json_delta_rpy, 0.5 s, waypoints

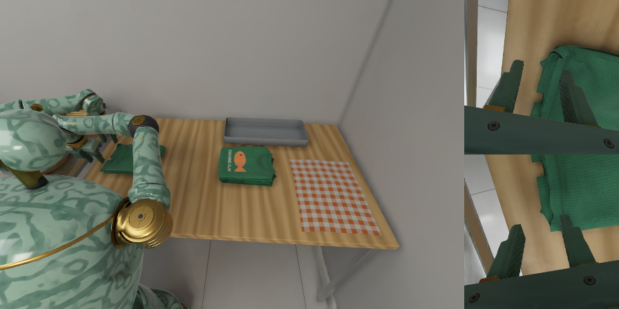R 492 144 63, 23 0 -97, 0 -100 0, 40. L 622 147 65, 7 2 -100, 0 -100 -2, 40. Base. Camera -124 -459 700, 73 4 -68, 6 -100 1

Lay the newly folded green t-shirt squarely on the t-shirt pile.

{"right": {"position": {"x": 0.6, "y": -35.0, "z": 22.1}, "rotation": {"roll": 1.4, "pitch": 0.4, "yaw": 0.0}, "grip": 0.39}, "left": {"position": {"x": 1.3, "y": -35.8, "z": 21.9}, "rotation": {"roll": 1.4, "pitch": 0.0, "yaw": 0.2}, "grip": 0.39}, "base": {"forward": 0.1, "left": -0.1, "turn_left": 0.0}}
